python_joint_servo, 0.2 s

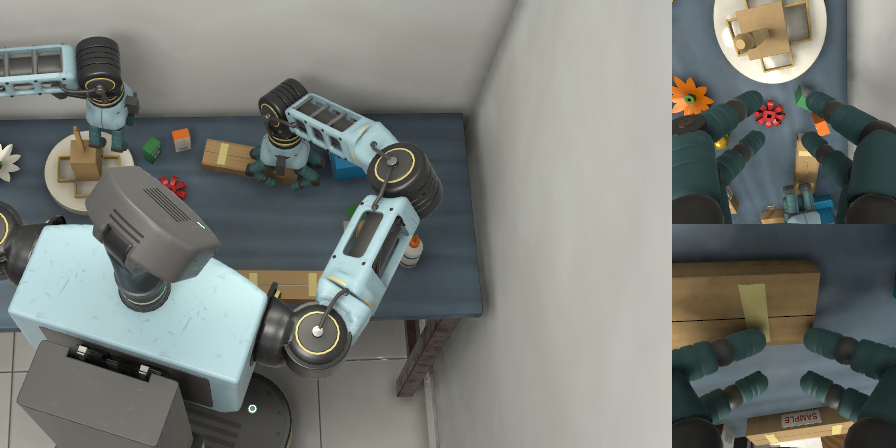R joints 93 16 -122 83 -75 70 -37, 440 -84 805, -19 -9 -98, 13 -99 6, 23, tips 19 -19 108, 19 20 109, -19 20 109, -19 -20 109. L joints 93 62 -93 127 -89 89 73, 380 201 951, 0 0 -100, 99 13 0, 31, tips 19 24 131, 19 -23 131, -19 -24 131, -19 23 131. Torso joints 684. Base. Camera -336 -277 2667, 36 4 -93, 29 -96 7
right.servo_j([1.624, 0.287, -2.124, 1.456, -1.302, 1.213, -0.640])
right.gripper.move(0.023)
right.move_thumb(0.019, -0.019, 0.108)
right.move_index(0.019, 0.020, 0.109)
right.move_middle(-0.019, 0.020, 0.109)
right.move_ring(-0.019, -0.020, 0.109)
left.servo_j([1.616, 1.081, -1.618, 2.221, -1.561, 1.550, 1.272])
left.gripper.move(0.031)
left.move_thumb(0.019, 0.024, 0.131)
left.move_index(0.019, -0.023, 0.131)
left.move_middle(-0.019, -0.024, 0.131)
left.move_ring(-0.019, 0.023, 0.131)
torso.move(0.684)
base.move(0.000, 0.000, 0.000)

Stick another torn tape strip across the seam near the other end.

right.servo_j([1.647, 0.298, -2.115, 1.476, -1.290, 1.235, -0.636])
right.gripper.move(0.025)
right.move_thumb(0.019, -0.021, 0.110)
left.servo_j([1.617, 1.081, -1.617, 2.222, -1.560, 1.551, 1.272])
left.move_index(0.019, -0.024, 0.131)
